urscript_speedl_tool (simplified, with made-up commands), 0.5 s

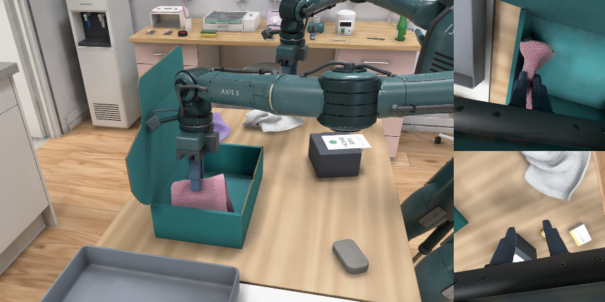R 168 427 1130, -1 100 0, 47 0 88, 43. L -77 481 706, -3 99 -15, 22 15 96, 9. Base. Camera 1411, -2 50 87, 100 3 0

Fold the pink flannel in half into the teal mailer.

right: speedl(in_tool([0.000, 0.000, 0.000, 0.00, 0.00, 0.00]), a=5)
right: rq_move(155)
left: speedl(in_tool([0.001, 0.037, 0.062, 0.19, 0.01, 0.00]), a=5)
left: rq_move(243)
set_base([0.000, 0.000, 0.000])
